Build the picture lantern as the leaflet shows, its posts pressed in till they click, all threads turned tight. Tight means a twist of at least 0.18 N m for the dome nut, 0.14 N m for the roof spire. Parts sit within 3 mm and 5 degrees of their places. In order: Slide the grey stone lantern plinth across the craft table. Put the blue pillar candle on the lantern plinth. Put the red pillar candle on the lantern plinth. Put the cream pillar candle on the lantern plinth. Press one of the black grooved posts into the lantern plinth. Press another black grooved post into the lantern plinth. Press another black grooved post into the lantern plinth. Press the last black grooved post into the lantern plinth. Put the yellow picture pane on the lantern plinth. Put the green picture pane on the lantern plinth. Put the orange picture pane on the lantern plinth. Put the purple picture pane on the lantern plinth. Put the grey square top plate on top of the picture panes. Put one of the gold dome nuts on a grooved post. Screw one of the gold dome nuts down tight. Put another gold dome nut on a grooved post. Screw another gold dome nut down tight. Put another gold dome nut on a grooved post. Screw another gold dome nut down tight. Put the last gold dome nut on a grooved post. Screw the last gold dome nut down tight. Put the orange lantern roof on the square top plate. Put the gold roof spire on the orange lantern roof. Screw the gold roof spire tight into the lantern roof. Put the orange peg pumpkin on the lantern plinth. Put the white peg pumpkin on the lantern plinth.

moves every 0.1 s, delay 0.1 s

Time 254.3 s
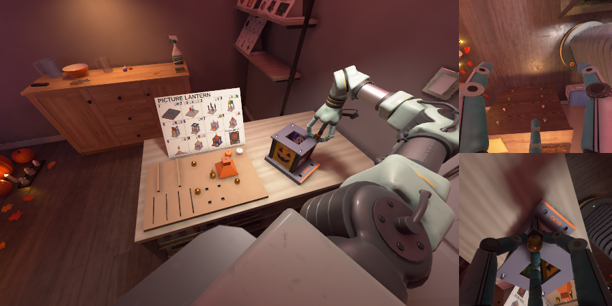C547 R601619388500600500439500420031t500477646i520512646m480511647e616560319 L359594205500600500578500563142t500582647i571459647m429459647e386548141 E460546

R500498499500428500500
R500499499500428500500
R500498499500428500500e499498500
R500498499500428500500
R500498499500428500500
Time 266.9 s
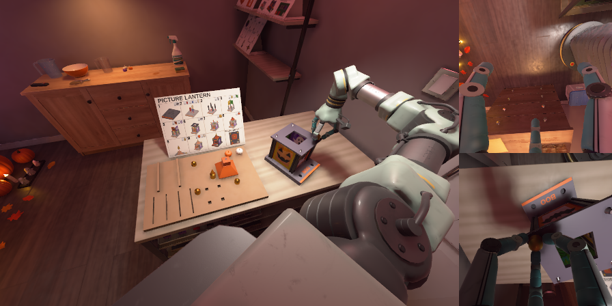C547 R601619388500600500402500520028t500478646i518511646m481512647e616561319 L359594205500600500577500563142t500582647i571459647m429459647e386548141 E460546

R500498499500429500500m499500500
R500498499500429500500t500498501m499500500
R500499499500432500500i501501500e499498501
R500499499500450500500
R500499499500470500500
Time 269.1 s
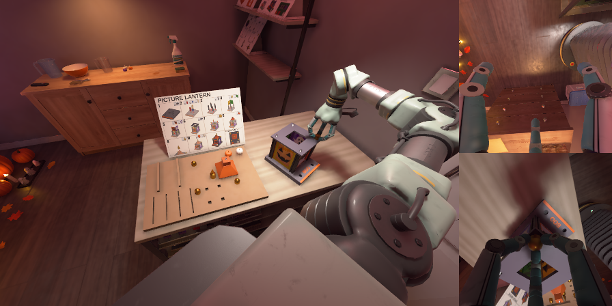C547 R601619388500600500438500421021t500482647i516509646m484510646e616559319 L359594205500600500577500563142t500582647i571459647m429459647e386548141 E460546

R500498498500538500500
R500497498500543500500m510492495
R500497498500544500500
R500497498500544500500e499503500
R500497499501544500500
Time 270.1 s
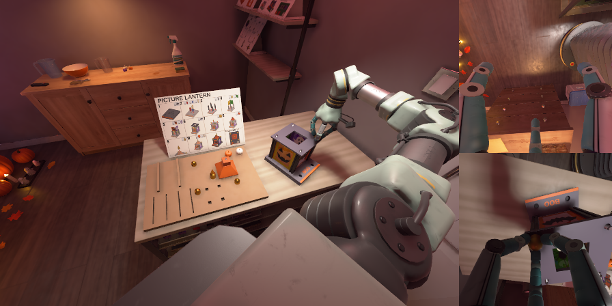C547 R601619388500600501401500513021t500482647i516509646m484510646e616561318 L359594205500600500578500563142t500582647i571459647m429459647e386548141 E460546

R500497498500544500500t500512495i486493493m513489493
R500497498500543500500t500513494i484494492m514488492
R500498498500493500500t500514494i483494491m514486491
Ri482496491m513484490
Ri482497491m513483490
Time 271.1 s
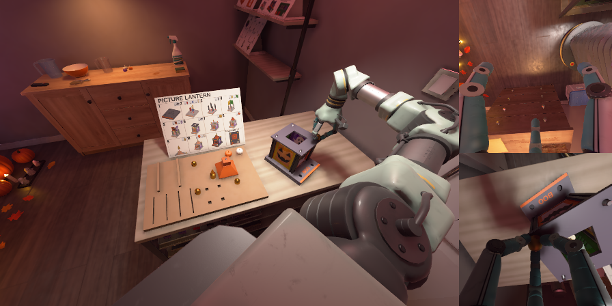C547 R601619387500600500409500541020t500483647i514509645m483510647e616561319 L359594205500600500577500563142t500582647i571459647m429459647e386548141 E460546

R501499500500522500500i471486478m532477473
R501499500500524500500t500526484e499503500
R501499500500525500500i470488479
R501499499500526500500
R501499499500525500500i468490478m529474474
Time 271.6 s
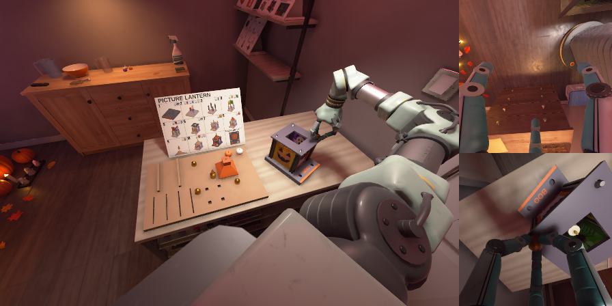C547 R601619388500600500423500564018t500483646i515506645m485511646e616561319 L359595205500600500577500563142t500582647i571459647m429459647e386548141 E460546

R501499500501521500500
R501500500501515500500i467492479m528471474
R501500500501511500500
R501500500500509500500i467494479m527470473
R501500500500509500500i466495479m526469474
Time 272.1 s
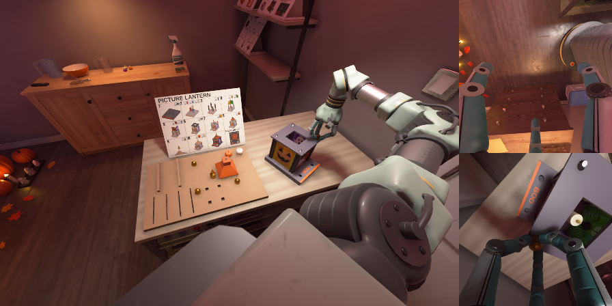C547 R601619388501600501442500581018t500484646i516505645m487513646e616562319 L359595205500600500577500563142t500582647i571459647m429459647e386548142 E460546

R501500500500509500500
R501499500500500500500
R501499500500497500500i466496479m525468474
hold
hold
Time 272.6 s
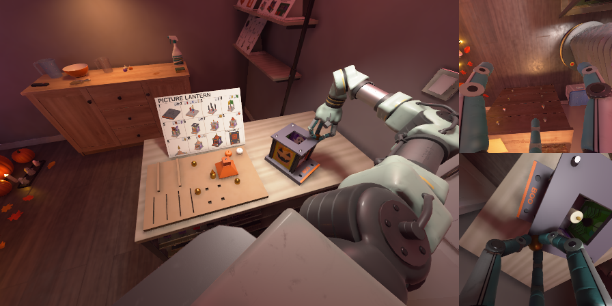C547 R601619388501600500447500584018t500484646i515505645m486513646e616561319 L359595205500600500577500563142t500582647i571459647m429459647e386548142 E460546

Ri467496480m525468474
Rt500522487i471496483m526473476
Rt500510496i488497495m512490494
Rt500499500i501499500m500501500
Rt500498500i502500500m498501500
Rt500497500i502502500m497501500
R501500499t500497500i502502500m496501500
Rt500493500i506505501m493501500
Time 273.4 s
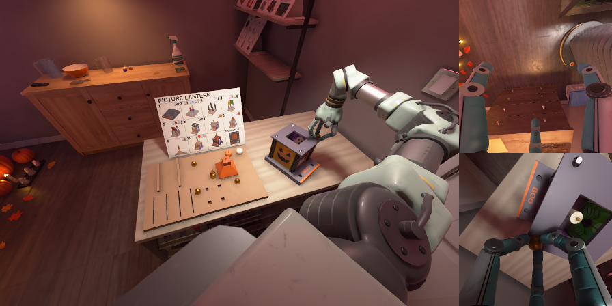C547 R601619388501600500445500584024t500480646i517507645m484514646e616561319 L359595205500600500578500563142t500582647i571459647m429459647e386548141 E460546

Rt500493500i507506501m494500500
Rt500495500i505505501
Ri502502500m497499500
hold
hold
R500486499
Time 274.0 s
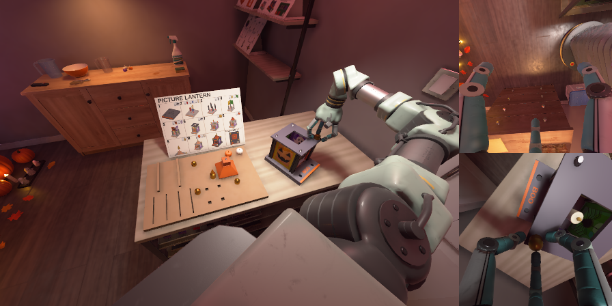C547 R601619388501600500445500584038t500473647i524513646m477514647e616561319 L359594205500600500577500563142t500582647i571459647m429459647e386548141 E460546

R498473499500498500500
R487458498500492500500
R473453497500485500500
R455463496500479500500
R441478496500476500500
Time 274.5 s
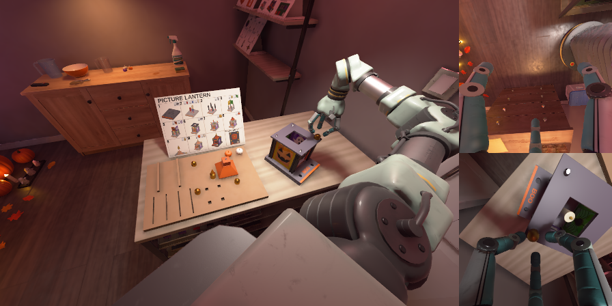C547 R598609388501600500440500580038t500473647i523513646m477514647e615559320 L359594205500600500577500563142t500582647i571459647m429459647e385548141 E460546

R432497495500476500500
R429508495500475500500
R429516494499475500500
R429518494499475501500
R429519494499476501500
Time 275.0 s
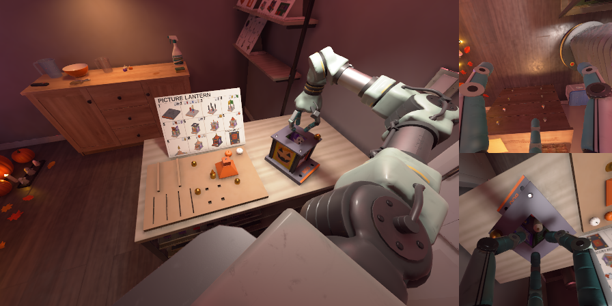C547 R574606387501600501418500557038t500473647i523513646m477514647e610556327 L359594205500600500578500563142t500582647i571459647m429459647e386548141 E460546

R429519494500476501500
R429519494500476501500e463489530
R429519494500475501500
R429518495500475501500
R429518495500475501500
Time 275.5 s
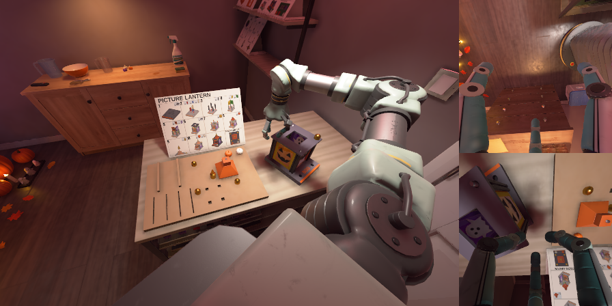C547 R546615385501600500404501527038t500473647i523513646m477514647e598552338 L360595205500600500578500563142t500582647i571459647m429459647e386548141 E460546

R429519495500475501500
R429519495500475501500
R429519494500475501500e440499527
R429519494500476501500
R430519495500476501500
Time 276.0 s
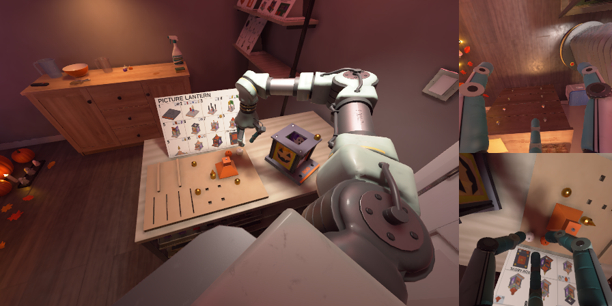C547 R518623384500600500400500494038t500473647i523513646m477514647e579551350 L360595205500600500577500563142t500582647i571459647m429459647e386548141 E460546

R430518495500476501500
R429518495500475501500
R429519495501475501500
R430520495501475501500
R431522495501475500500
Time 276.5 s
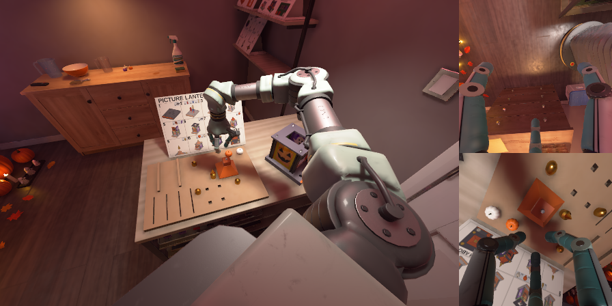C547 R491630383500600499408500462038t500473647i523513646m477514647e554553357 L360595205500600500578500563142t500582647i571459647m429459647e386548141 E460546

R433526495500476500500
R438531495500476500500
R453534496500480501500
R470533497500485501500
R486523498500491501500
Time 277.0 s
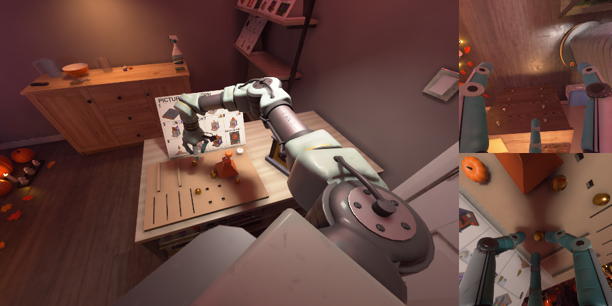C547 R466641382501600499424500435038t500473647i523513646m477514647e528560357 L360595205500600500577500563142t500582647i571459647m429459647e387548141 E460546

R495512499
R500504500
hold
hold
hold
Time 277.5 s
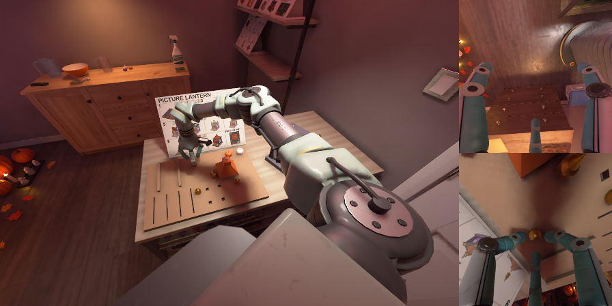C547 R462647382500600499430499429038t500473647i523513646m477514647e523564356 L360595205500600500577500563142t500582647i571459647m429459647e387548141 E460546

hold
hold
R502499500
R503499501
hold
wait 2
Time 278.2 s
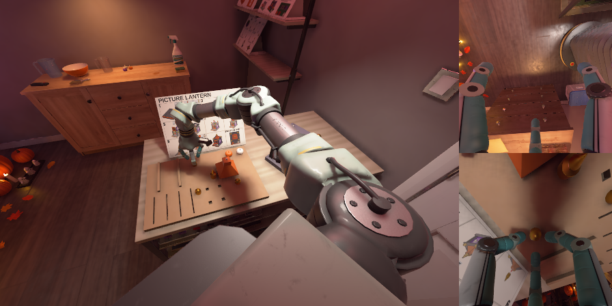C547 R462647382500600499430499429038t500473647i523513646m477514647e524564356 L360595205500600500577500563142t500582647i571459647m429459647e387548141 E460546

hold
R501509499
R501519499t500504500i497499500m503498500
R501525499t500505500i496498500m504497500
R501522500t500505500
R501515500t500505500i496498500m504497500
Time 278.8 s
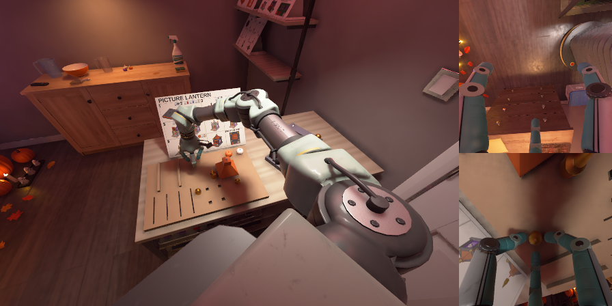C547 R462652382500600499430499429033t500476647i522512646m478513647e523567356 L360595205500600500577500563142t500582647i571459647m429459647e387548141 E460546

Rt500505500i496498500m504498500
Rt500505500m504498500
Rt500505500i496498500m505498500
Rt500500499i501500500m502499500
Rt500505498i494496498m506496497
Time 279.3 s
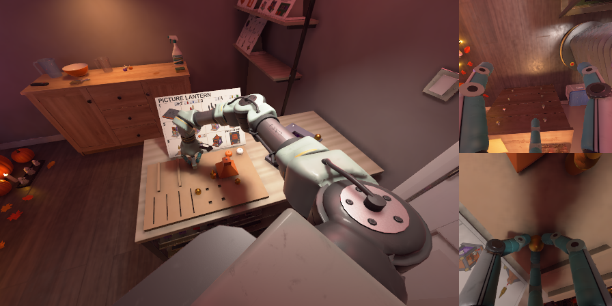C547 R462655382500600499430500429022t500482647i517510647m483510647e522570355 L360595205500600500577500563142t500582647i571459647m429459647e387548141 E460546

Rt500509495i488493494m512493493
Rt500514494i483490491m516491491
Ri484491491
hold
Rt500511495
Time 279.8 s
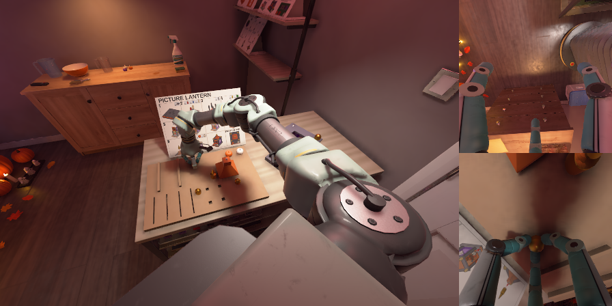C547 R462656382500600499430500429019t500484646i516510646m485509646e522570355 L360595205500600500577500563142t500582647i571459647m429459647e387548141 E460546

hold
R501497499
R502486500500498500500
R506472501500494500500
R516457504500488500500
R529448507500482500500
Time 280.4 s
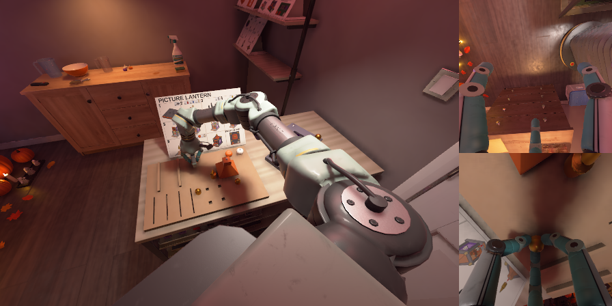C547 R462652382500600499432500427019t500484646i516510646m484509646e523568355 L360595205501600500577500563142t500582647i571459647m429459647e387548141 E460546

R544450511500478501500
R556456514500476500500
R565467516500475500500
R569474517500475500500
R571479517500475500500
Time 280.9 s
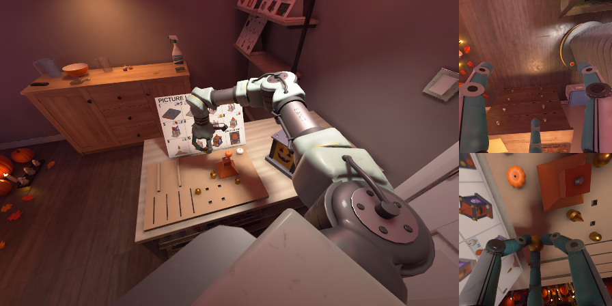C547 R480635387500600500456500410019t500484646i516510646m484509646e539556358 L360595205500600500577500563142t500582647i571459647m429459647e387548141 E460546

R572481518499475500500
R572481518499475500500
R571481518500474500500
R571482518500474500500
R571482518500474499500e544488486
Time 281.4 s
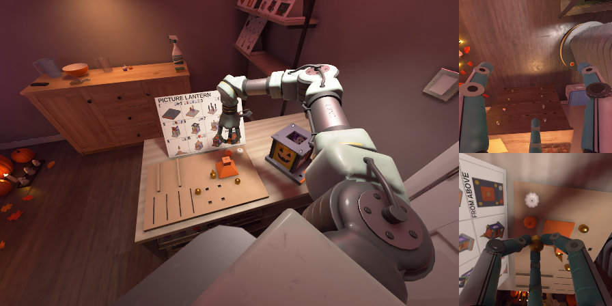C547 R507628394499600500489499401019t500484646i516510646m484508646e562550356 L360595205500600500577500563142t500582647i571459647m429459647e387548141 E460546

R571482518500475499500
R571481518500475500500
R571481517500475500500
R571482517500474500500i485490491m516493492
R571482517500474500500
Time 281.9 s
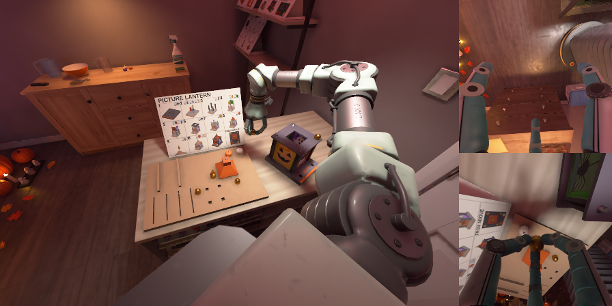C547 R534621400500600499522500403019t500484646i516510646m484508646e579547350 L360594205500600500577500563142t500582647i571459647m429459647e386548141 E460546

R571482518500474499500
R571482518500475499500
R571482518500475499500
R571483517500475500500
R570486517500475500500
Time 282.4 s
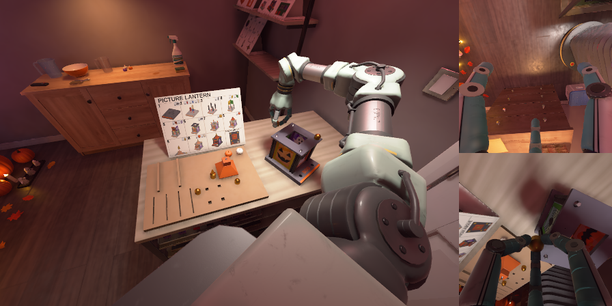C547 R562615407500600499553499415019t500484646i516509646m485509646e590547344 L360594205500600500577500563142t500582647i571459647m429459647e386548141 E460546

R559493514500478500500
R545500510501483499500
R527504505501489499500
hold
R505500500
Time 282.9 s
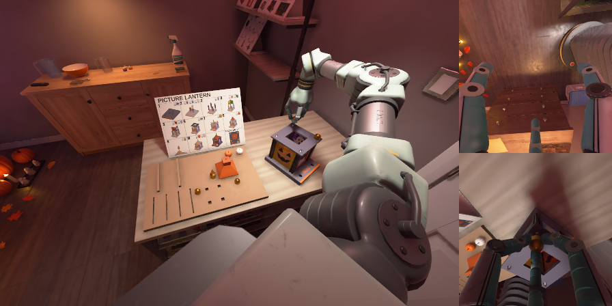C547 R581613412500600499572500431019t500484646i516509646m485509646e592548343 L360594205500600500577500563142t500582647i571459647m429459647e386548141 E460546

hold
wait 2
Ri484491491m514492492
hold
R499498498
hold
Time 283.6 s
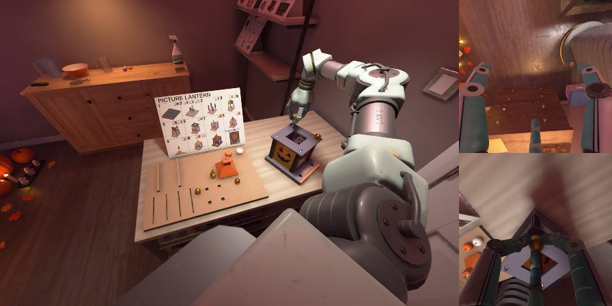C547 R582614412500600500573500432019t500484646i516509646m485509646e592548343 L360594205500600500578500563142t500582647i571459647m429459647e386548141 E460546

hold
R499498498
hold
hold
hold
R500505498
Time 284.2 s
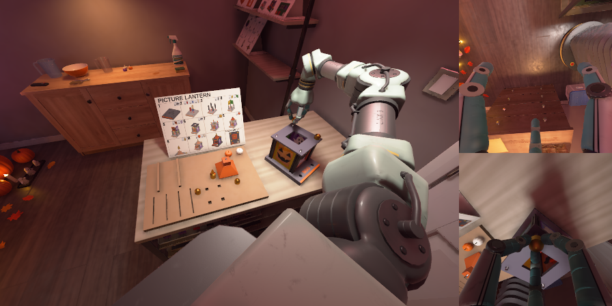C547 R581614412500600500573500432019t500484646i516509646m485509646e592548342 L360594205500600500577500563142t500582647i571459647m429459647e386548141 E460546

R499510498
R499511498
hold
hold
hold
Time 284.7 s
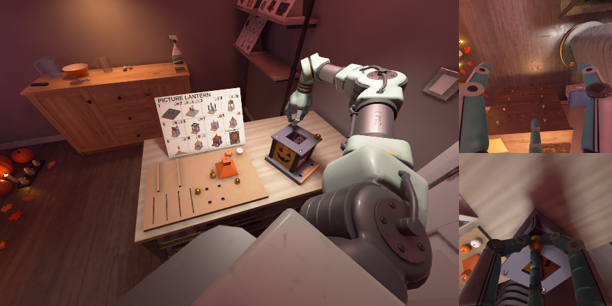C547 R581617412501600500573499432019t500484646i516509646m485509646e592549343 L360594205500600500577500563142t500582647i571459647m429459647e386548141 E460546

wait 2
R501499498
R501500499
R501502499
R501504499
R500505499
R500506498
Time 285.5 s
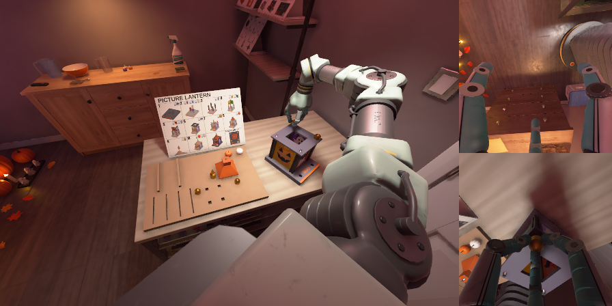C547 R581618412501600500573499432019t500484646i516509646m485509646e592550343 L360594205500600500577500563142t500582647i571459647m429459647e386548141 E460546

R500505498
R500498499
hold
Rm513493493
hold
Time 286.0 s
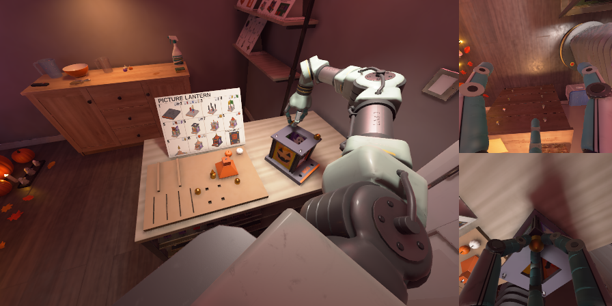C547 R581619412501600500573500432019t500484646i516509646m485508645e592550343 L360594205500600500577500563142t500582647i571459647m429459647e386548141 E460546

hold
hold
R501498498500522500500
R501498498500544500500
R501498498500563500500
R501498498500571500500
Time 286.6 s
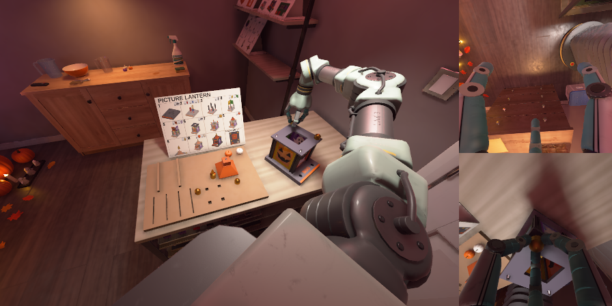C547 R581619412500600500561500421019t500484646i516509646m485509645e592550343 L360594205500600500578500563142t500582647i571459647m429459647e386548141 E460546

R501498498500573500500
R500498498500574500500
R500498498500574500500
R500498498500575500500
R500498497500575500500
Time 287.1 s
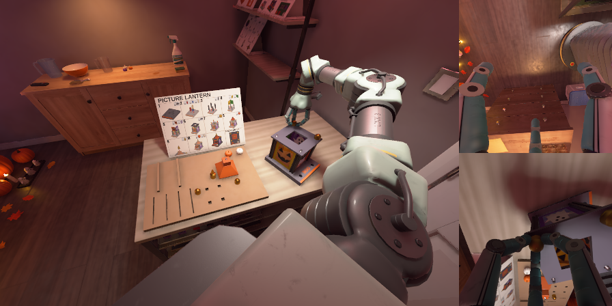C547 R581619412500600500471500404019t500484646i516509646m485509645e592551342 L360594205500600500577500563142t500582647i571459647m429459647e386548141 E460546

R500497497500575500500e499499500
R500497497500574500500
R499497497500574501500
R499498498500574501500
R499498498500574501500
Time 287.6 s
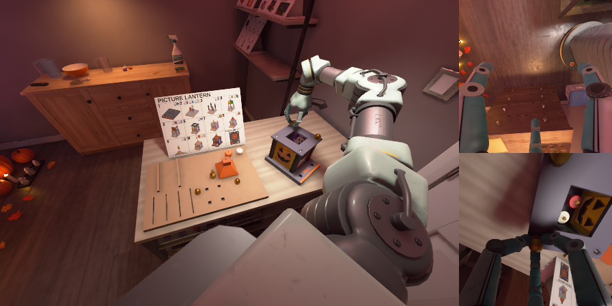C547 R582619412500600500404500472019t500483646i516509646m485508645e593551342 L360594205500600500577500563142t500582647i571459647m429459647e386548141 E460546

R499498498500574500500
R499497498500574500500
R499498498500574500500
R499498498500574500500
R499498498500575500500e498500500
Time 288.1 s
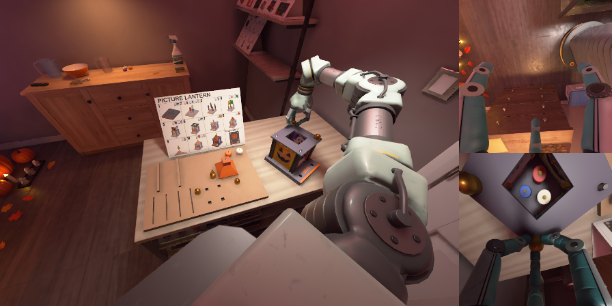C547 R582619412500600500424500565019t500483646i516509646m485508645e593552342 L360594205500600500577500563142t500582647i571459647m429459647e386548141 E460546

R499498499500567500500t501509496i487494494m510495496
R499498499501530500500t500503499i496498498m504498499
R499498499501486500500t500499500i501500500m499500500
R499498499501449501500t500498500i502501500m499501500
R499498499500431501500t500497500i503501500m498502500
